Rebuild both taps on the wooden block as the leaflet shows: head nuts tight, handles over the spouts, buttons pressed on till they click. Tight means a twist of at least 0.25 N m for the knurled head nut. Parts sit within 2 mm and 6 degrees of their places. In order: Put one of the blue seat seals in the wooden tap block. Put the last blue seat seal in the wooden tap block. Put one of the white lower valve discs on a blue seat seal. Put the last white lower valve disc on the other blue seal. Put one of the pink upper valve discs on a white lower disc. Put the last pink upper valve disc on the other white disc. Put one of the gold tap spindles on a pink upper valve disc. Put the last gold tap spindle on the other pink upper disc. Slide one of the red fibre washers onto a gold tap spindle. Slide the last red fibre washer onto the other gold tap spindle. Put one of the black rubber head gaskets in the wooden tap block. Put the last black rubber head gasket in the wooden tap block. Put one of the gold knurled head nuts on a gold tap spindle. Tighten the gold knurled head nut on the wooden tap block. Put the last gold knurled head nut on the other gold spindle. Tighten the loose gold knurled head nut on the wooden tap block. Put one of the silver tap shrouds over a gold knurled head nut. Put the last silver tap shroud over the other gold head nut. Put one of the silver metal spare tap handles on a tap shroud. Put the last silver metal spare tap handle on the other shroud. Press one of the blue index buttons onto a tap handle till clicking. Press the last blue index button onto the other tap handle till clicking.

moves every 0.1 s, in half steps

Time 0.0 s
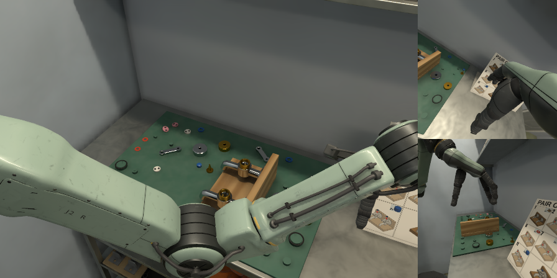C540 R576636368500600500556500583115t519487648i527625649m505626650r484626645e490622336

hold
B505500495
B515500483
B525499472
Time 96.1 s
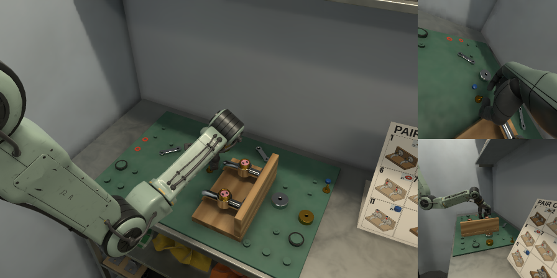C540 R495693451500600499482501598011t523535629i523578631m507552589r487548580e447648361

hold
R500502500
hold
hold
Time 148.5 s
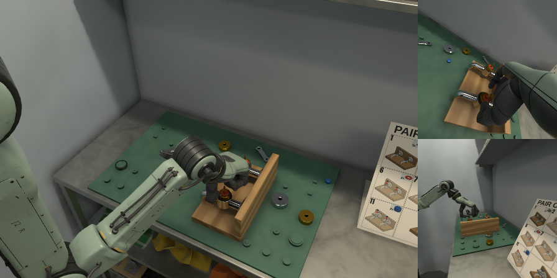C540 R504678409500600500563500577025t522526629i522587631m508553589r487548580e423653337

R454484527
R434492538
R422500546
R416508550
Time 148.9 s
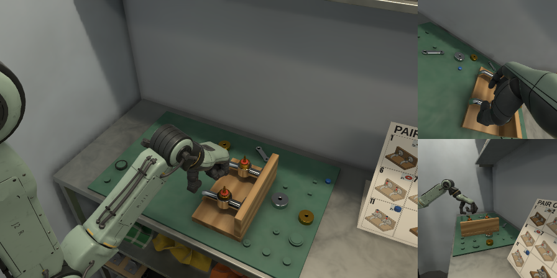C540 R492676416500600500563500577024t522526628i522587631m508553589r487548580e420652334

R416512550
R416516550
R415518551
R415520551502498501500
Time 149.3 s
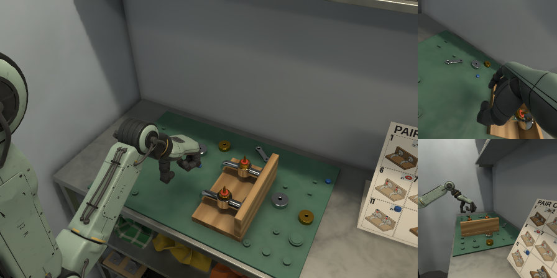C540 R471679428500600499563500577024t522526628i522587631m508553589r487548580e421652330

R415520551
R415522551
R415524551
R412526551
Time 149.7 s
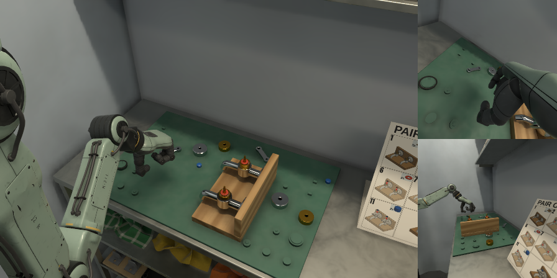C540 R452684440501600500563500578024t522526628i522587631m508553589r487548580e425653332

R411526553
R416526550
R426524545
R438522536
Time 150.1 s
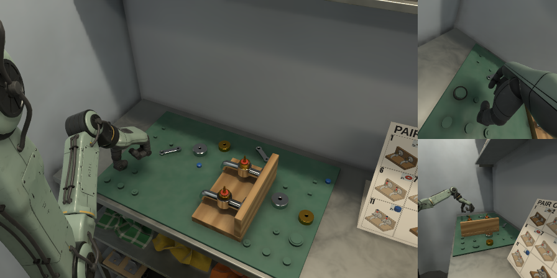C540 R433690451501600500563500578024t522526628i522587631m508553589r487548580e425653341

R449518530
R462514523
R474510515
R488506508500500500500
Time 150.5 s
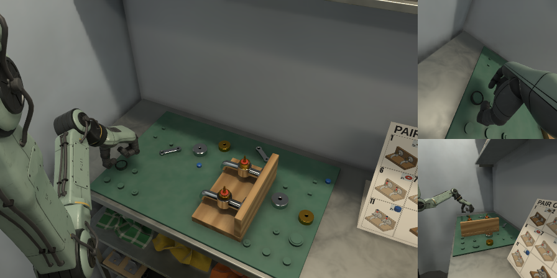C540 R424693456500600500563500578024t522526628i522587631m508553589r487548580e424653347

hold
R500498500
hold
hold
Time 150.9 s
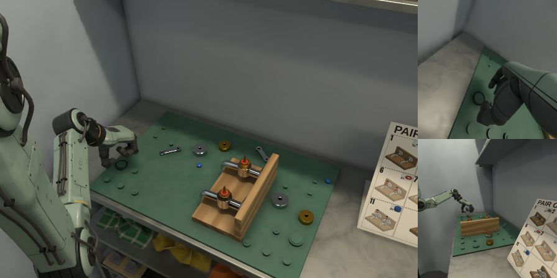C540 R423693456500600500563500578024t522526628i522587631m508553589r487548580e424653347

R499506502
R495516503
R493524505
R493528505
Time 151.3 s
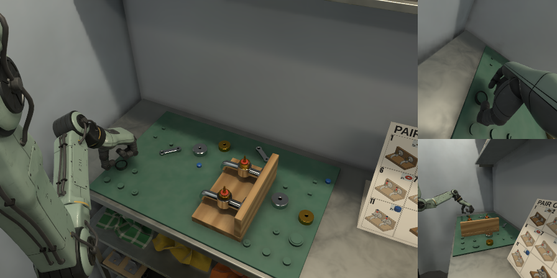C540 R422697457500600500563500578024t522526628i522587631m508553589r487548580e424652347

R496524502502500501500
R500518500
R500514500
R500510500
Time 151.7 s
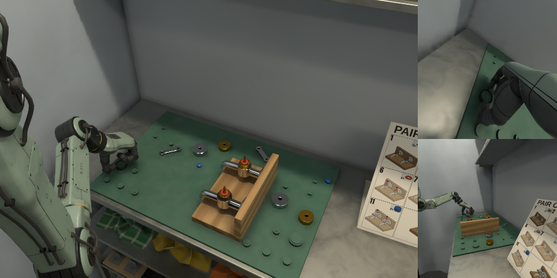C540 R422701457500600500563500578024t522526628i522587631m508553589r487548580e424653347

hold
hold
Rt500502500i500497499
Rt500505500i501494499
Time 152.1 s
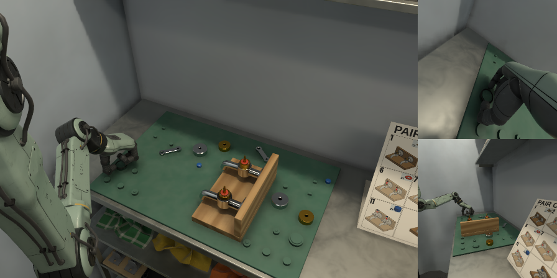C540 R422702457500600500563500578023t522527628i522586631m508553589r487548580e424653347

Ri501495500
Ri501495500
Rt500499500i500499500
Rt500501499i500497498m500500498r500500498
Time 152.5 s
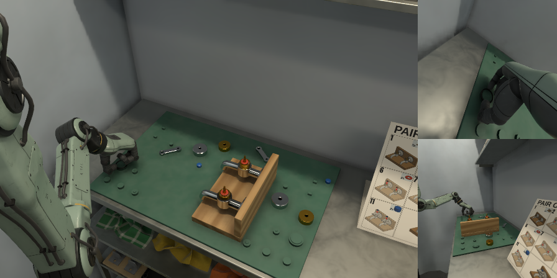C540 R422702457500600500563500578019t522529629i523582631m508553589r487548580e424653347

Rt500503499i500496498m500499496r500500496
hold
Rt501504499i501495499m500500496r500500496
R500496500m500500496r500500497
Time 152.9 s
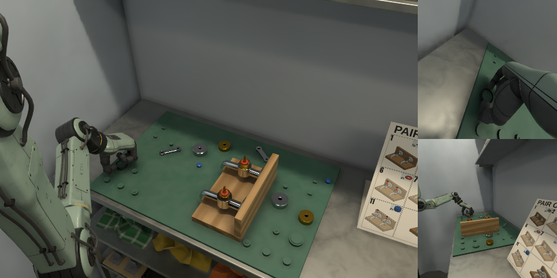C540 R422701457500600500563500578019t522529629i523582631m508552584r487548575e424653347

R500490500m500500496r500500497
R500484500t500504498m500500496r500501497
R500484500
Rm500500496r500501497
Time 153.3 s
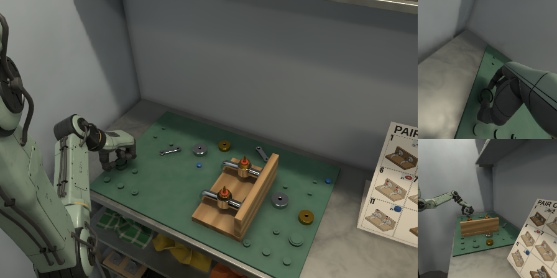C540 R422698457500600500563500578018t523529629i523582631m508552580r487549571e424653347

hold
Rm500501497r500501497
hold
R500496500
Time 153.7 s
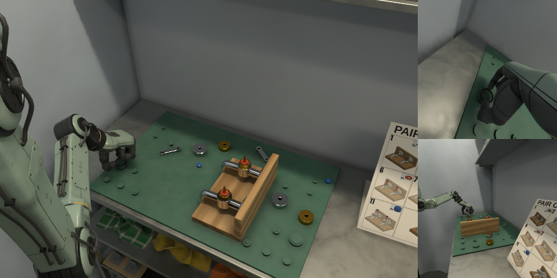C540 R422698457500600500563500578019t523530629i523582631m508553576r487550568e424653347

R500488500m500501499r500501499
R504478498
R511466496
R522454495
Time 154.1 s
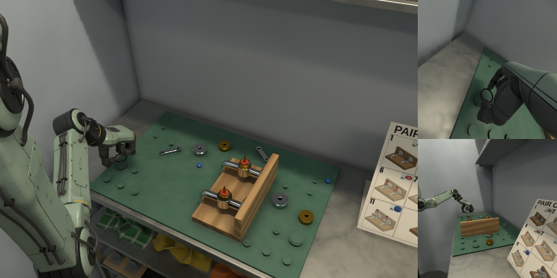C540 R423694457500600500563500578019t523530629i523582631m508554575r487551567e424652347

R541448492
R557446488
R573448485
R582452483
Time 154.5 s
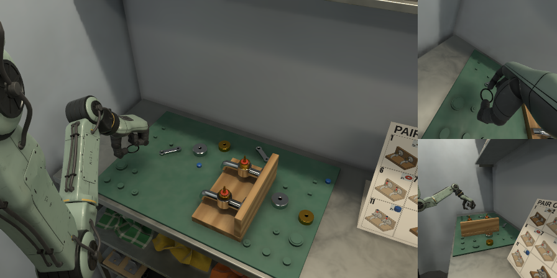C540 R435682455499600501563500578019t523530629i523582631m508554575r487551567e425653347

R589458481
R592464481498500499500
R592470481
R592472481
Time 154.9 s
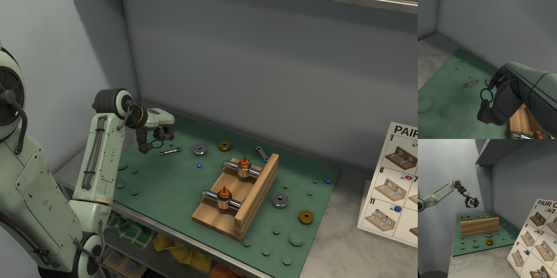C540 R458673450499600500563501578019t523530629i523582631m508554575r487551567e427653347

R594474482
R595478481
R595482481
R595486481
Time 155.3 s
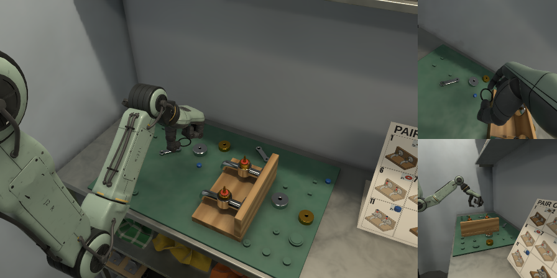C540 R479668446499600500563500578019t523530629i523582631m508554575r487551567e431652351

R596490479
R596492479
R596496479
R593504479
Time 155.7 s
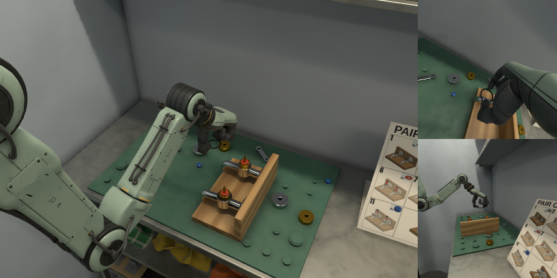C540 R501667441499600500563501578019t523530629i523582631m508554575r487551567e438651355

R586508481
R577512486
R561516486
R546516489
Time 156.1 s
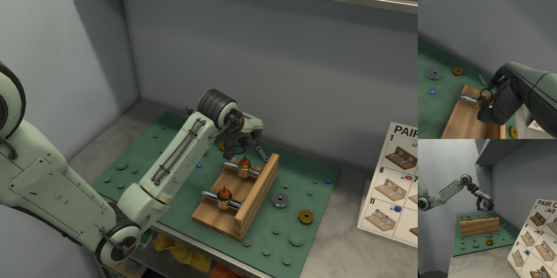C540 R517670438499600500563501578019t523530629i523582631m508554575r487551567e445649358

R532514493
R518510497
R507508498
R500506500
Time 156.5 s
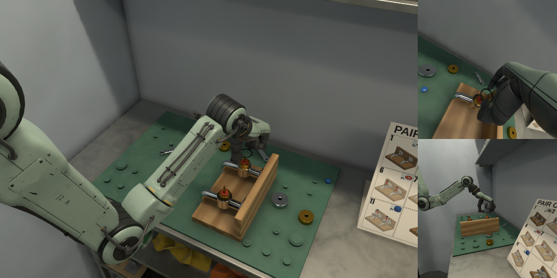C540 R520672437500600500563500578019t523530629i523582631m508554575r487551567e446649358

hold
hold
R500504500
R500510500
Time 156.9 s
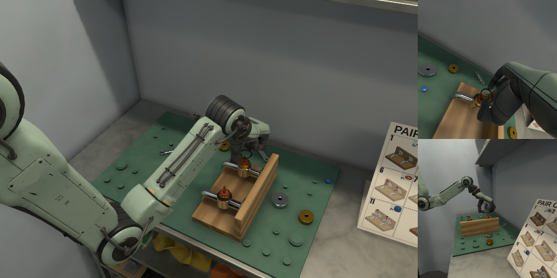C540 R520673437500600500563500578019t523530629i523582631m508554575r487551567e446649358

R500514500
R500516500
R500520500
R500522500
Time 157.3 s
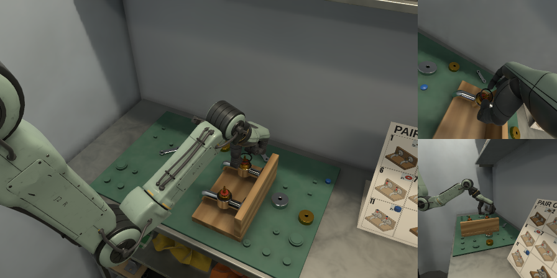C540 R520677437500600500563500578019t523530629i523582631m508554575r487551567e445649357

R500524500
R498524499
R498518499501500498500
R500514500
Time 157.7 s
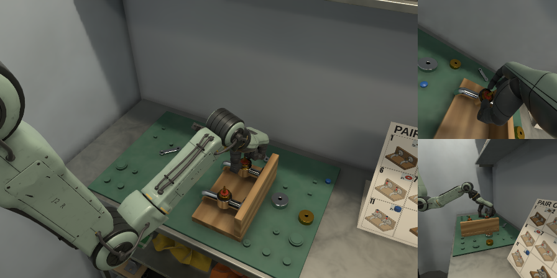C540 R520682437500600500563500578019t523530629i523582631m508554575r487551567e444650356

R500510500
R500506500t499502499i500496498
R500504500t500501500i500498500
Rt500499500i500501500
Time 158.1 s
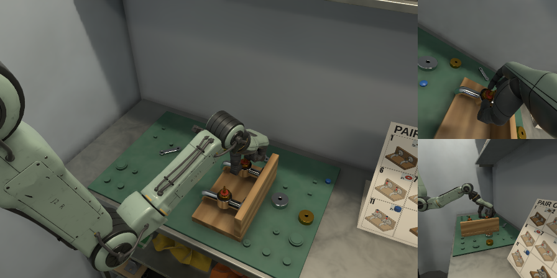C540 R520683437500600500563500578019t523530629i523582631m508554575r487551567e443650355

hold
R500500500t500498500i500502500
Rt500496500i500504500m500499505r500498505
Rt500498500m500498508r500499506
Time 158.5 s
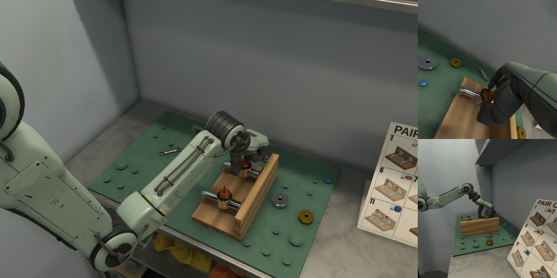C540 R520684437500600500563500578024t523526629i523585631m508553578r487550570e443650355

R500494500m500499510r500499508
R500488500i499501499m500500507r500499507
R500484500m500500505r500499505
R500484500m500500503r500499503
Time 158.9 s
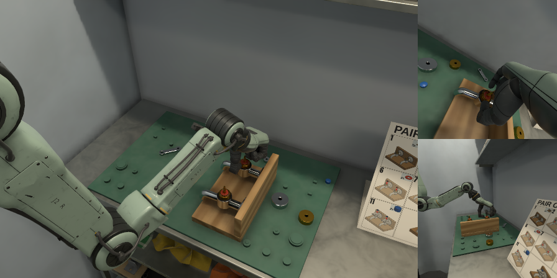C540 R520681437501600500563499578024t523526629i522587630m508552587r487549578e443650355

R500490500m500500502
Rr500500501
hold
Rm500500501
R500498500
R500490500
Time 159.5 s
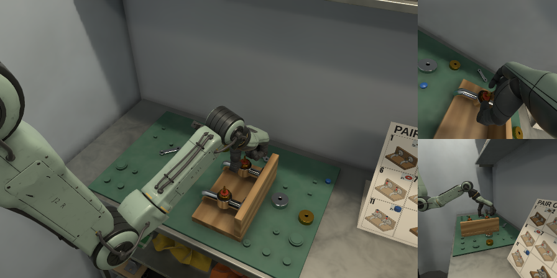C540 R520680437500600500563500578024t523526629i522587630m508552590r487549579e444650356

R500482500
R499470502499496502500
R496460505499494502500
R490450512500492500500
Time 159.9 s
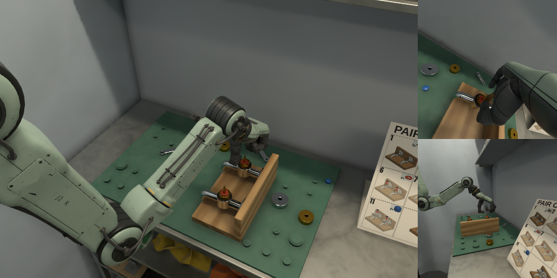C540 R519672438500600500560500580024t523526629i522587630m508552590r487549579e446649358

R483448520500490500500
R479460524499490502500
R478476526499492502500
R483488523
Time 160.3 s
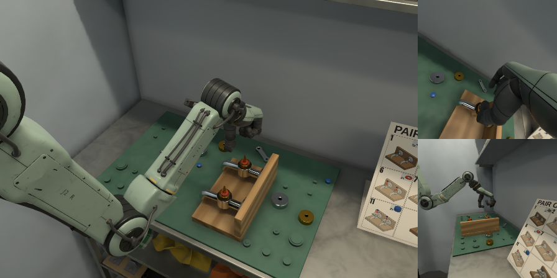C540 R515664443500600500555500584024t523526629i522587630m508552590r487549579e448648362

R488498514500498500500
R495502506
hold
R500500500
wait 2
